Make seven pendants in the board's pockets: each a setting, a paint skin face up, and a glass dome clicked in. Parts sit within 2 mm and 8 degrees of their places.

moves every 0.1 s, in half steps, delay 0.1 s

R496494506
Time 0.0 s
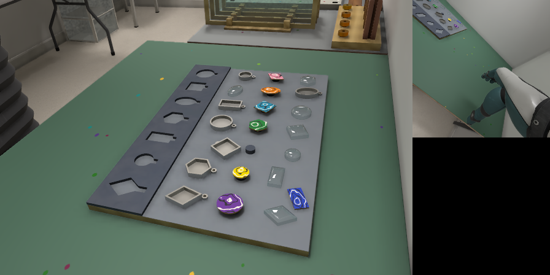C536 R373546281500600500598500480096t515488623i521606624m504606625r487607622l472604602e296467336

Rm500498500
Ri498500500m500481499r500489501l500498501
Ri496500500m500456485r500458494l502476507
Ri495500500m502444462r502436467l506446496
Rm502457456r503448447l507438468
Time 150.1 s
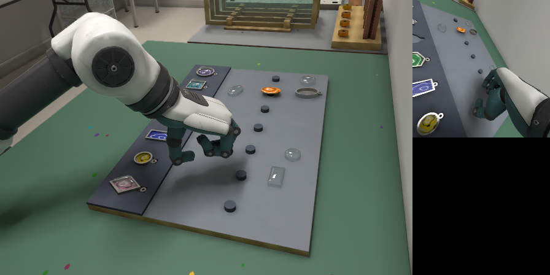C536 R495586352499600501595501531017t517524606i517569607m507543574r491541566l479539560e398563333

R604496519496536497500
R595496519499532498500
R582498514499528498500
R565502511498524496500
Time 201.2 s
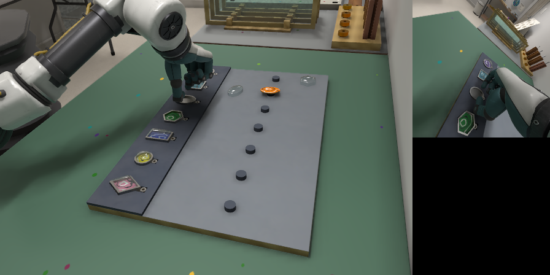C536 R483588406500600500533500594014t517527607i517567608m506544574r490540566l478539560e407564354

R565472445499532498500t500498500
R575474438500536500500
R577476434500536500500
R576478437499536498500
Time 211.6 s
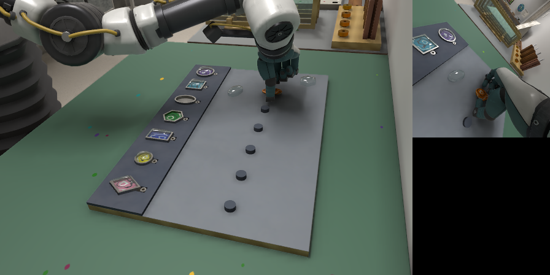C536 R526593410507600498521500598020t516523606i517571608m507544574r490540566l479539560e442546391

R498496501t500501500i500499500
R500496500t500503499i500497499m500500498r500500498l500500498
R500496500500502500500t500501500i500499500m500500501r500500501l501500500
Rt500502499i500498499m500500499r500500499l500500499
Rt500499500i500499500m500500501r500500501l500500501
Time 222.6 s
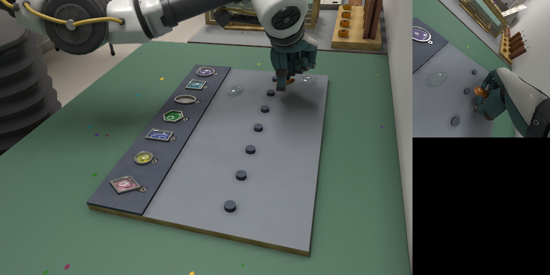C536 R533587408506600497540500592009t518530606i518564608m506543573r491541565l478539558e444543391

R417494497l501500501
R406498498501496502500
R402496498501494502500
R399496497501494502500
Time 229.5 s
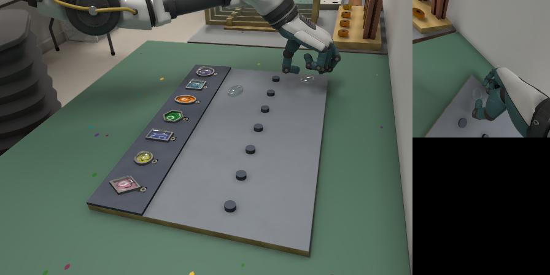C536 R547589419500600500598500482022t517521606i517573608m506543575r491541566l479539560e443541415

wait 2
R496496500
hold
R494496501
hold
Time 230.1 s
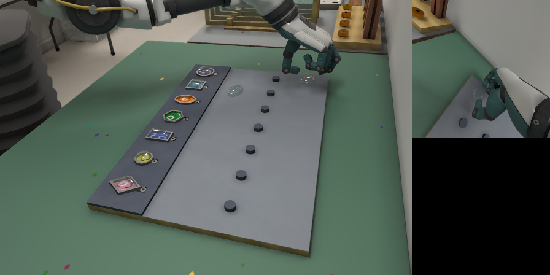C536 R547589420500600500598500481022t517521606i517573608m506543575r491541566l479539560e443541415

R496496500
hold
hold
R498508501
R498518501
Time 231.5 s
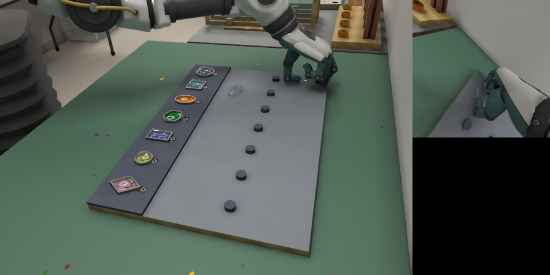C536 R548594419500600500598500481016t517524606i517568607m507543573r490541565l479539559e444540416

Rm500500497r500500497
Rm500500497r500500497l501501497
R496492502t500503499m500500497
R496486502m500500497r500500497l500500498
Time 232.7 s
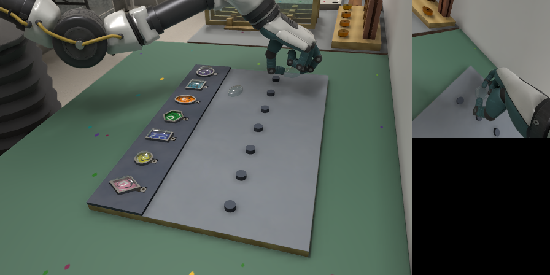C536 R536586415501600500599499488016t517525606i517568607m507544564r490542557l478541552e435555410

R404496461500484500500
R404496461499484503500
R403498460499484503500
R401496460501484502500
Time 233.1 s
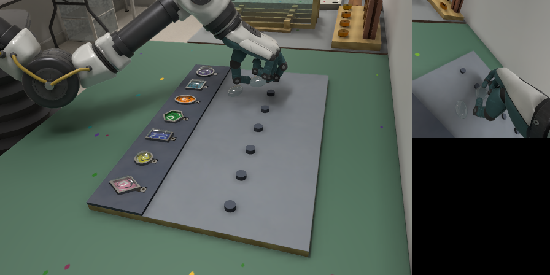C536 R517586407501600499600499498016t517525606i517568607m507544564r490542557l478541552e422569398

R401498460501484502500
R403496460501484502500
R403498460500484500500
R403496460500486500500
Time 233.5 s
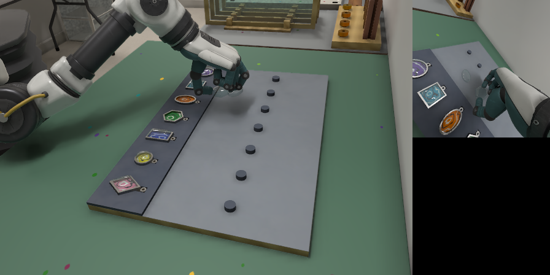C536 R498586399501600500600499509016t517525606i517568607m507544564r490542557l478541552e407576381

R407498462501486502500
R420498467501488502500
R438502476501490502500
R461504488501494502500
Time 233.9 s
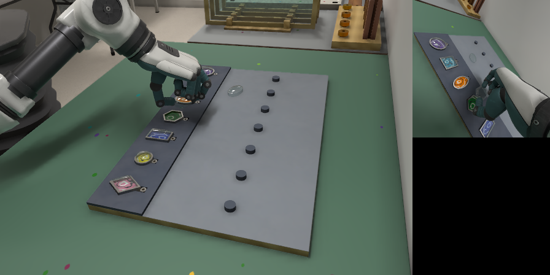C536 R479586392501600499598499519016t517525606i517568607m507544564r490542557l478541552e390566348

R478506495501496502500
R491504500
R498502501
hold
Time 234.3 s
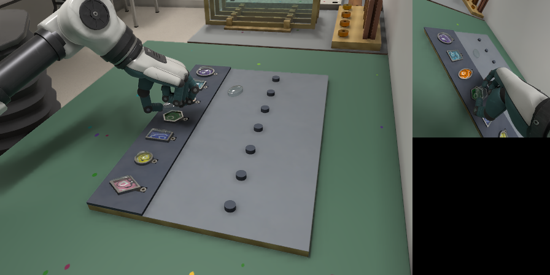C536 R476588391500600500598500521016t517525606i517568607m507544564r490542557l478541552e388561342

hold
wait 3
R502498504
hold
hold
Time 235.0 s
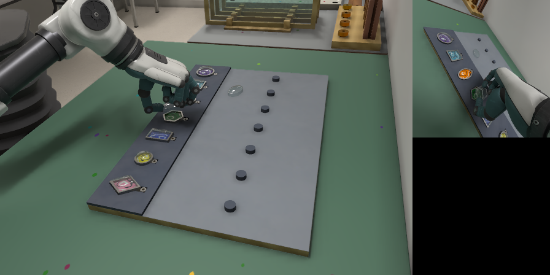C536 R476588391500600500598500521016t517525606i517568607m507544564r490542557l478541552e388562342

hold
R499506503
R499514503
R499516503
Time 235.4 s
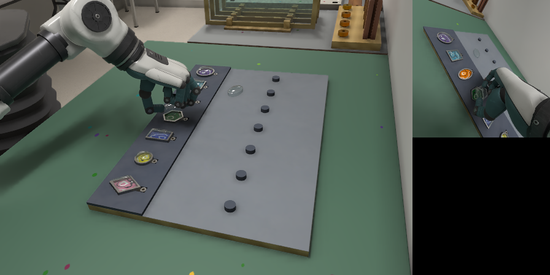C536 R477589391500600500598500521016t517525606i517568607m507544564r490542557l478541552e388563343

R498510501
R498504501
R499502503i500497500
R499498503500498500500t500501500i500499500
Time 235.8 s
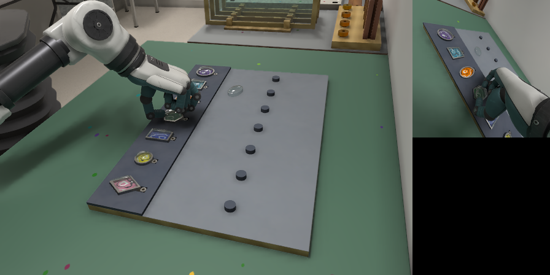C536 R477591391500600500598500521016t517525606i517568607m507544564r490542557l478541552e387565345

Rt500499500i500501500
Rt500496500i500503499
R499498503
hold
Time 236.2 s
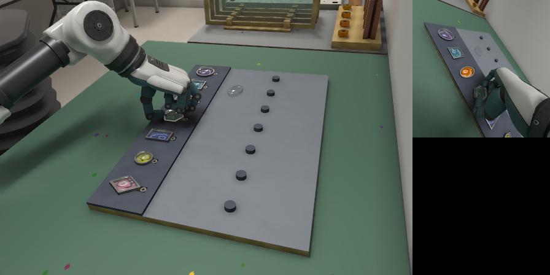C536 R477591391500600500598500521019t517523606i517570607m507544564r490542557l478541552e387564345

Ri500501500m500499504r500499502l500499502
Rm500500506r500497503l501497503
R499494503i500501501m500500506r500499506l501499505
R499488503m500500506
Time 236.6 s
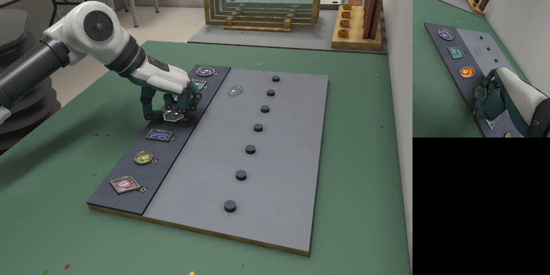C536 R477591391500600500598500521021t517521606i517571607m507544569r490540560l479539555e387564345

R501482502r500500503l500500503
R511482504m500500503r500500502
R520484506r500500502l500500502
R527492509r500500502
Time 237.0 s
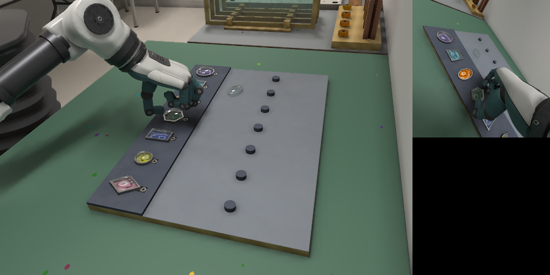C536 R478589391500600500598500521021t517521606i517572608m507544573r490540564l478539558e388563344

R527498509r500500502
R519504507l500500501
R508508503
R501512502
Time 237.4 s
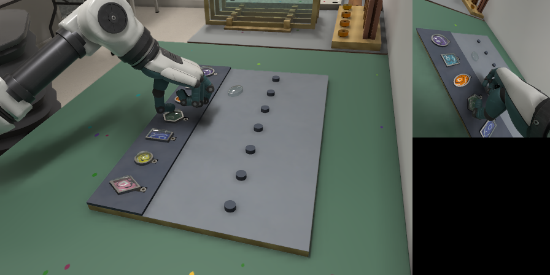C536 R483589392500600500598500521022t517521606i517572608m507544574r490540566l478539559e392568351

R498516501
R498522501t500500501
R498526501
hold
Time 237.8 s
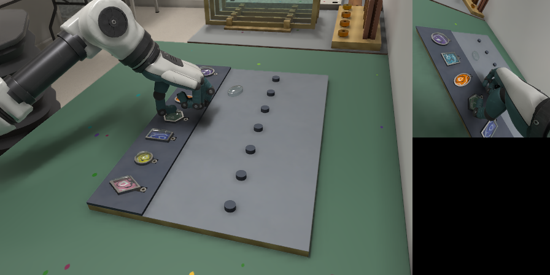C536 R483590392500600500598500522020t516523604i517572608m507544574r490540566l478539559e392569353

R500524500
Rt501497504
hold
Rt501496505
R500516500
R500500500t501495505
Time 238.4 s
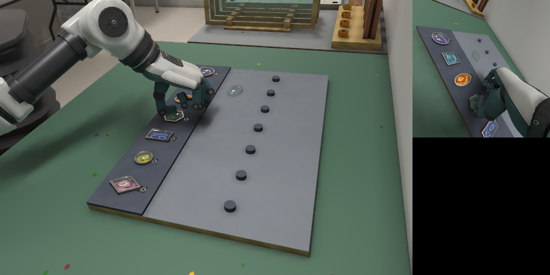C536 R483590392500600499598500522019t516524604i517572608m507544574r490540566l478539559e392569353

R500490500t501495506
R502484499501502497500
R507480497501508497500t500501500i500498499
R518480491499514498500t500506496i500495498m500500498r500500498l501500498
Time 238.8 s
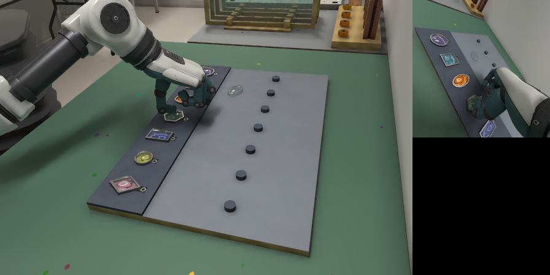C536 R483589392499600500598501521023t517520609i517572608m507544574r490540566l478539559e393568351

R534482488499522498500t500510495i501493498m500500497r500500497
R549490486500530500500t500501499i500500501m500500501r500500501l501500500
R554496488500536500500t500499500r500500502
R553498495500538500500t500497501l500500502
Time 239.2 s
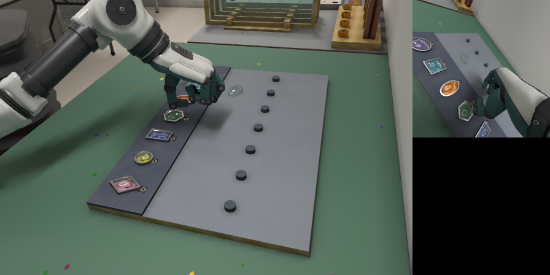C536 R489586389500600500600500507013t517527605i518566606m507544572r490540564l479539558e398570357

R546498504499538498500
R540496514497538499500
R533496522497536499500
R531496532499536498500
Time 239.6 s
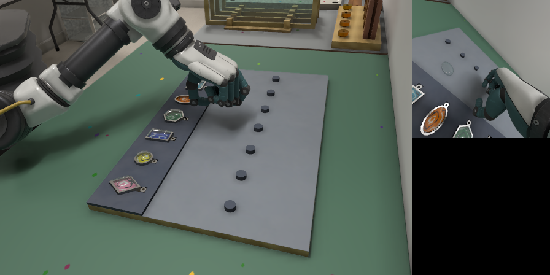C536 R499586389500600500598500481018t517524606i517570608m506544574r490540566l479539560e406574375

R526498541499538498500
R521498550500538500500
R515496559500538500500
R510496568500538500500
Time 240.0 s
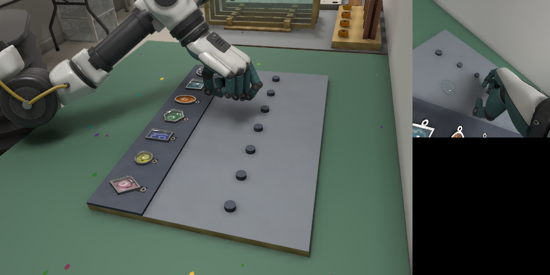C536 R505587396500600500590500457018t517524606i517570608m506544574r490540566l479539560e413575395

R505498571498534501500
R501500564497528499500
R501504548499520498500
R498508532500514500500
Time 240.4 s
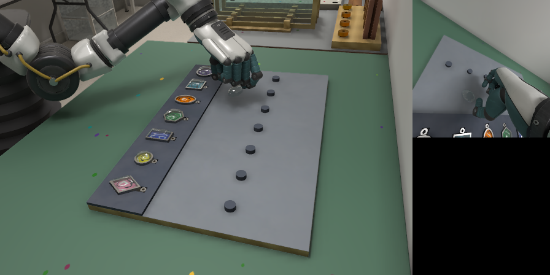C536 R507587410500600499578500437018t517524606i517570608m506544574r490540566l479539560e416571413

R497508517
R497506508500502500500
hold
hold
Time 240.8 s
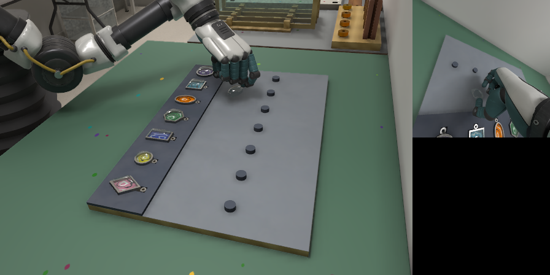C536 R507589414500600499573500432018t517524606i517570608m506544574r490540566l479539560e416570417

hold
hold
hold
R497496499
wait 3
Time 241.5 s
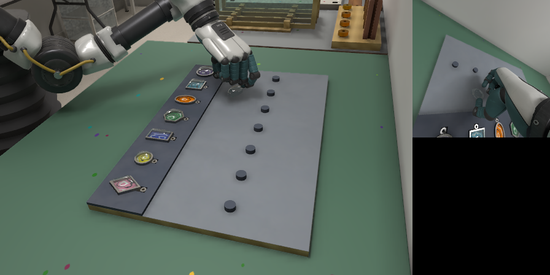C536 R507589414500600500574500432018t517524606i517570608m506544574r490540566l479539560e416570417

R497508499
R499518498
R499522498
R500516500t500505500i500495500
R498510501
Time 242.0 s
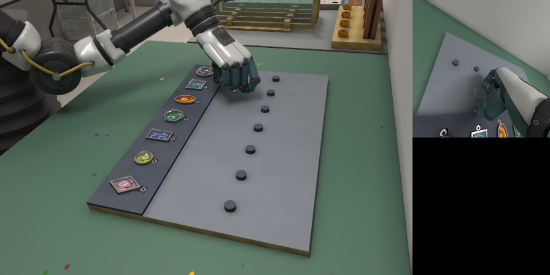C536 R508592413500600499574500432018t517524606i517570608m506544574r490540566l479539560e415571417

R496504502i501495500
Rt500497500i501495500
Rt500499500i500498499
Rt500502499i500496498m500500497r500500497l500500498
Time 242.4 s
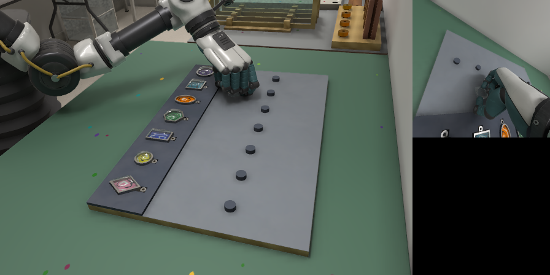C536 R508594413500600499574500432012t517528606i518565608m507544574r490540566l479539560e414571416

hold
Rt501505499i501496499m500500497r500500497l501500497
R498498501m500500497r500500497l501501497
Ri501495498m500500497r500500497
